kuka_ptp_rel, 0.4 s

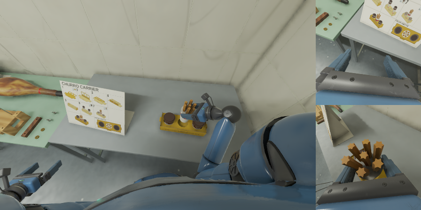R joints 37 -5 138 53 -107 133, 427 -260 1042, 61 50 -61, 64 -77 0, 74. L joints 77 -6 130 53 -107 120, 314 468 987, 76 -9 -64, -12 -99 0, 94. Torso joints 686. Base. Camera 102 -16 1602, 58 -13 -81, -22 -98 0

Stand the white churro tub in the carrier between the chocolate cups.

R: PTP_REL {A1 -0.07, A2 -5.62, A3 -7.27, A4 -2.26, A5 8.01, A6 -10.33}
R: GRIP(71.6)
L: PTP_REL {A1 -0.05, A2 -0.01, A3 0.00, A4 -0.03, A5 0.03, A6 0.01}
